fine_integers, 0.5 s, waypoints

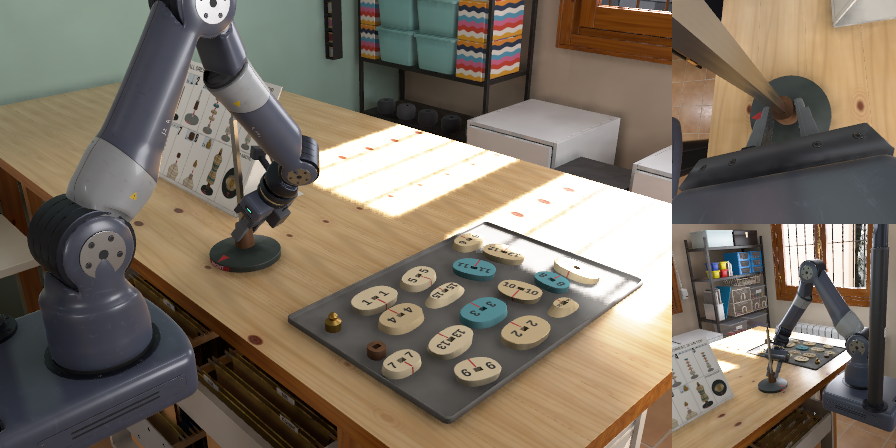R 426 170 58, -15 63 -76, 97 23 0, 32. Base. Camera -228 -888 647, 58 69 -43, 76 -65 -3
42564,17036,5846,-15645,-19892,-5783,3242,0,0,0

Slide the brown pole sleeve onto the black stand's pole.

42574,17019,5388,-15682,-19903,-5670,4742,11,-9,-5
